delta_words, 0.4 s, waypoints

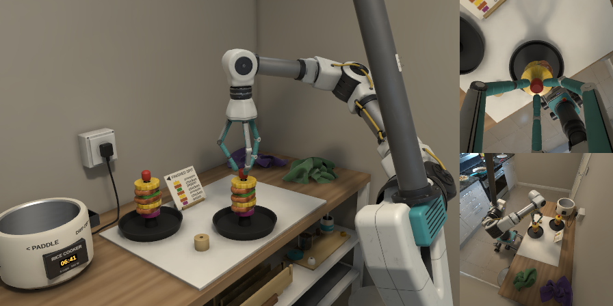R 23 400 1087, 0 100 0, 96 0 -28, 27, tips 0 -20 197, 17 10 198, -17 11 198. Base. Camera 1411, -1 31 95, 100 4 0

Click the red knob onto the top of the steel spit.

R down 1 cw 1 open 22t500489502i509505501m490505501 B500501500
